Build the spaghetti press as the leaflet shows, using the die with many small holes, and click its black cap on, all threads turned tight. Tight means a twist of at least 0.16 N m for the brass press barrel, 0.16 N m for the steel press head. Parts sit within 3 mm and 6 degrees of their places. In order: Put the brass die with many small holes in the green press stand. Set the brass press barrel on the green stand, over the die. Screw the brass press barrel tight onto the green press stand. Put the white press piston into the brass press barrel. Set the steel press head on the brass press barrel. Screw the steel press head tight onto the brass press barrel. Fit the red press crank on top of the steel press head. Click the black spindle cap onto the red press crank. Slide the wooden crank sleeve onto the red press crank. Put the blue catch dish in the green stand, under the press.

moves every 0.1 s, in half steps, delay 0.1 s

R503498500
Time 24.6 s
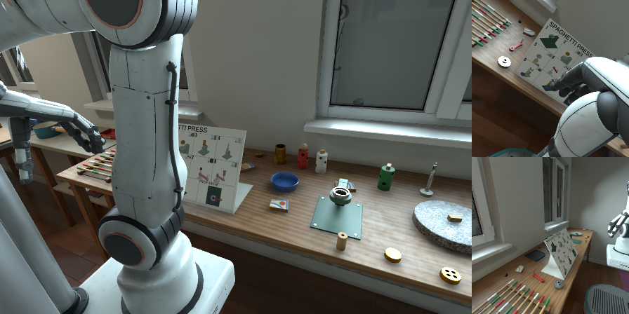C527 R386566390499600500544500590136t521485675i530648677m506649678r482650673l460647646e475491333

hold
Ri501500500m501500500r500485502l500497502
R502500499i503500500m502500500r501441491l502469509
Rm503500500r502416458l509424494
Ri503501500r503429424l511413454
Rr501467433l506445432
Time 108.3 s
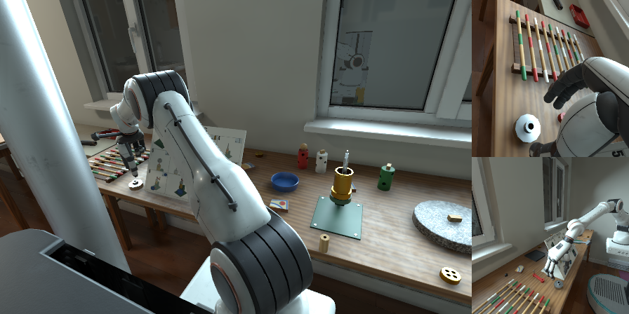C527 R382624481501600499447501585074t521519676i533614678m509614678r486557594l470556585e461530375

R500516497
hold
hold
hold
hold
hold
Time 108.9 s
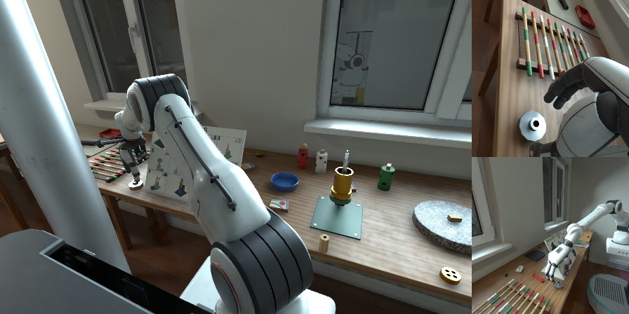C527 R383629481500600500444500583074t521519676i533614678m509614678r486557594l470556585e461531376

R499510498500508500500
R496520498500518500500
R495530496500524500500
R498528497502528499500
R500530497502524499500
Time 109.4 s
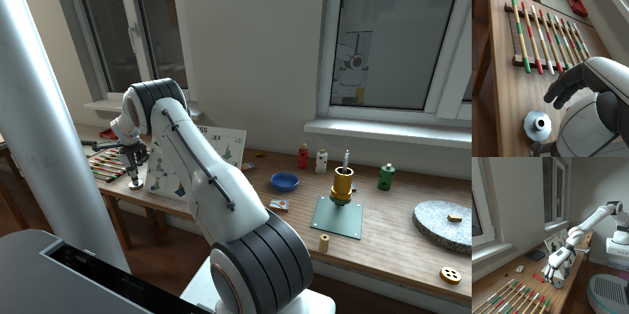C527 R382634481500600499457501590074t521519676i533614678m509614678r486557594l470556585e459533376

R500528497502514499500
R500524497502506499500
R502518499
R503512498
hold
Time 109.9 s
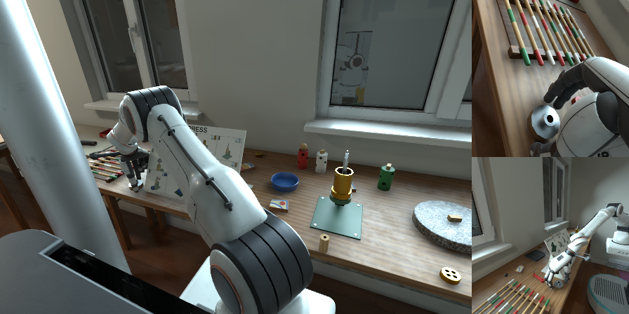C527 R382642481500600500466500594074t521519676i533614678m509614678r486557594l470556585e456537376

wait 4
R502496499
hold
hold
hold
Rt500507500i500495500m500494500
Rt500513500i500489500m500489500
Rt500513500i500488500m500488500
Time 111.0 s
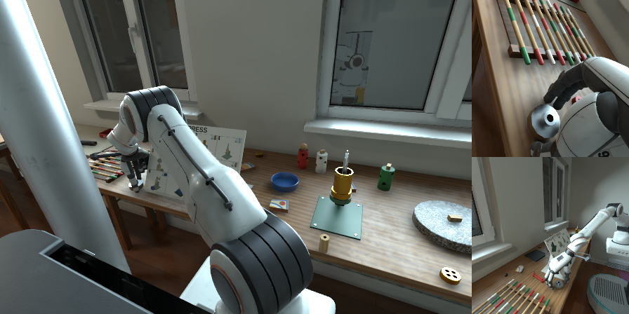C527 R382642481500600500466500594068t521522676i533611678m509611678r486557594l470556585e456537376

Rt500501500i500499500m500499500
Rt500506499i500498500m500498499r500500497l500500498
Rt501514498i499495499m500495498r500500496l500500496
Rt501520496i499490498m500490497r500500496l501500496
Rr500500496l501501496
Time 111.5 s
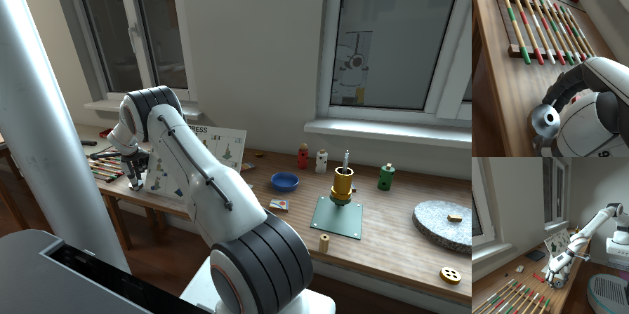C527 R382642481500600500466500594052t521531676i533605678m509604678r486557591l470556582e456537376

Rt501518496i499489498m500490497r500500496l501501496
Rm499490498r500500496
Rr500501496l500501497
Rr500501496l500501497
hold
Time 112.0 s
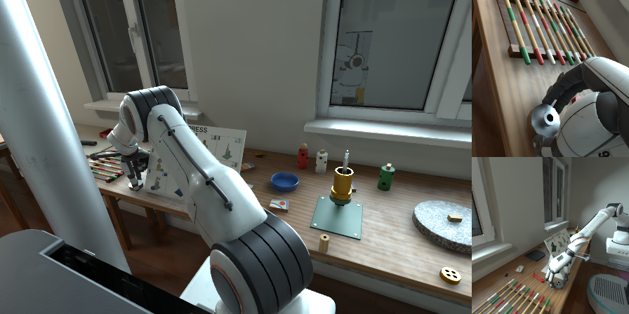C527 R382642481500600500466500594051t521531676i533604678m508603678r486557585l470558577e456537376

R500486497r499501496l500501497
R500468497
R502442496500504500500t501519497i499489499r499502498l500501498
R509420491500508500500
R517402483500512500500t501518496i499489498r500502499
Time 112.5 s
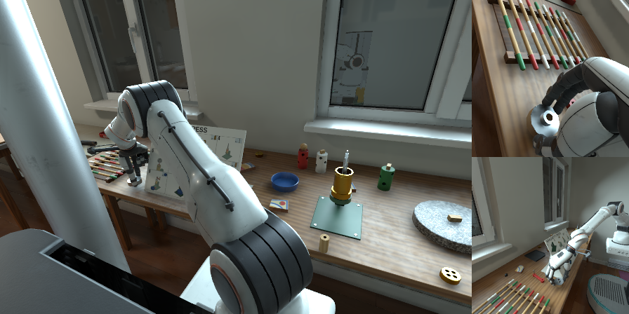C527 R382634481500600500468500595049t521532676i534604678m508601677r486559580l469559573e457534375

R528398470500516500500
R539408455500518500500t501515497i499491498m501494498r500502499
R550422442499520498500t501514497
R560436433499522498500
R568450427499522498500
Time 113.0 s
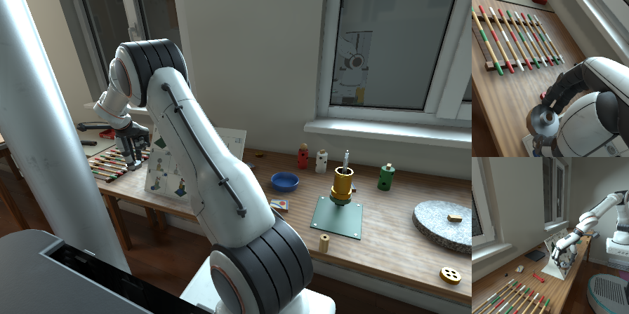C527 R392610470499600501484499599049t521532676i534604678m509601677r486561580l469559573e464515363

R575462422498524497500
R574470421498526497500
R574476421496528498500
R575476419496528498500
R579476424498530497500
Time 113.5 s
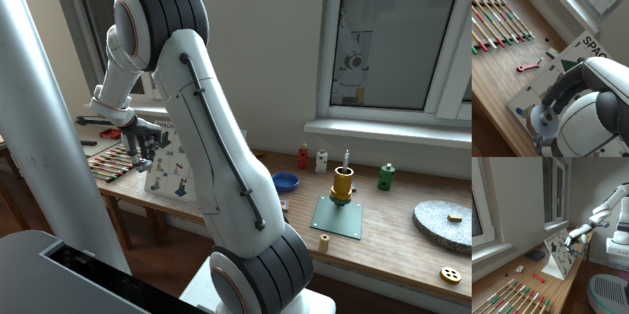C527 R412601449498600501509499600049t521532676i534604678m509601677r486561580l469559572e476498345

R583474431498530497500
R590474443496530498500
R596472456496530498500
R603472469497530495500
R606472483497528495500
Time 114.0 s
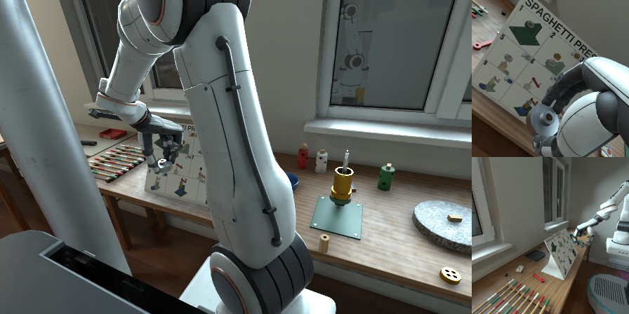C527 R436594434498600501536499593049t521532676i534604678m509601677r486561580l469559572e490490329

R605474499496528498500
R607474512499528498500
R606476518499528498500
R607478520498526497500
R608478521499524496500
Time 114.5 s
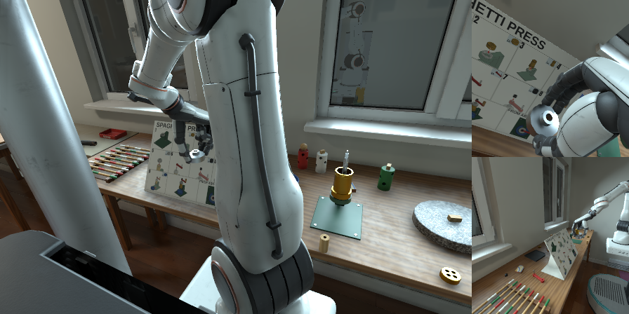C527 R465588436498600500559501580049t521532676i534604678m509601677r486561580l469559572e499488322

R608478517500524497500
R608478514500522497500
R609480508500520497500
R610480503500518497500
R611480497500514497500
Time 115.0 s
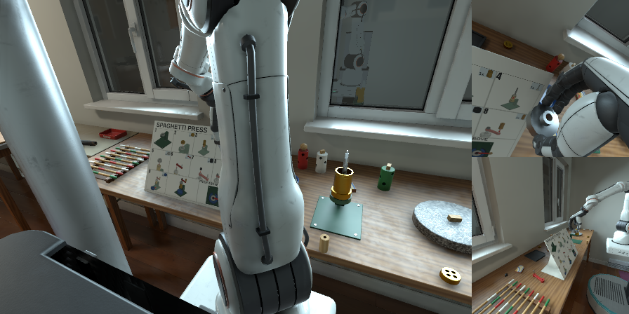C527 R494583440499600500574501567049t521532676i534604678m509601677r486561580l469559572e502488320

R609480491500510497500
R607480485
R607478481
R607478475
R607478471
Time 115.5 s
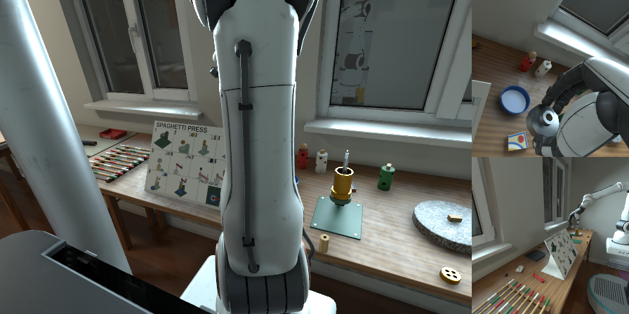C527 R523577436499600500578501563049t521532676i534604678m509601677r486561580l469559572e504488313

R603480466
R601480460
R601476455
R598478452
R598480448
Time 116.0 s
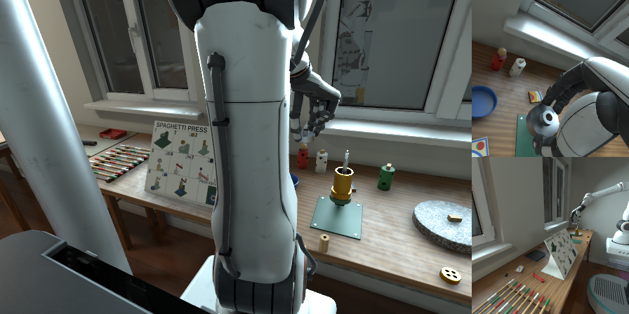C527 R551572426499600500578501563049t521532676i534604678m509601677r486561580l469559572e502488305

R589486446
R583492448
R569504456499502498500
R550514467
R529520479
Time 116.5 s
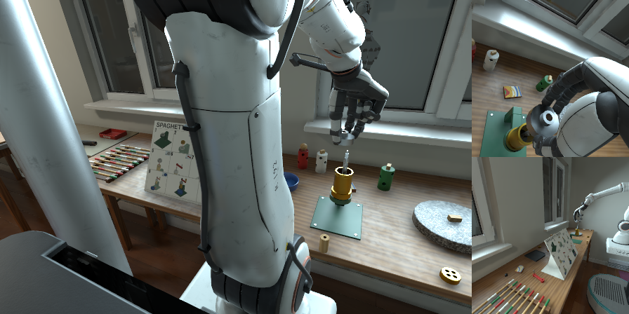C527 R573571413499600500578501562049t521532676i534604678m509601677r486561580l469559572e498488302

R512518489
R504512495
hold
hold
hold
